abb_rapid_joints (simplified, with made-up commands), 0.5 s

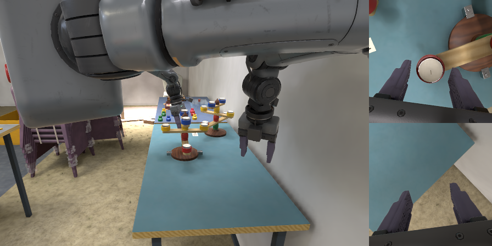R joints 97 55 -104 126 -71 -12 -46, 432 -218 1054, 23 10 -97, 42 -91 0, 62. L joints 86 47 -117 60 -49 23 -129, 596 419 924, 14 -25 -96, -86 -50 0, 62. Torso joints 512. Base. Camera -52 -558 1336, 53 78 -33, 83 -56 1
T_ROB_R: MoveAbsJ [97.5,55.0,-103.8,126.1,-70.9,-11.7,-45.5], v10, fine, tool0;
T_ROB_R: g_MoveTo 61.9;
T_ROB_L: MoveAbsJ [85.6,47.5,-116.7,60.2,-48.9,23.0,-129.4], v10, fine, tool0;
T_ROB_L: g_MoveTo 61.8;
Set_torso [511.9];
Set_base [0.0,0.0,0.0];

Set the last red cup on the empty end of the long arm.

T_ROB_L: MoveAbsJ [94.2,59.0,-117.2,68.0,-56.1,23.0,-132.8], v200, fine, tool0;
T_ROB_L: g_MoveTo 79.8;
Set_base [0.0,0.2,0.0];
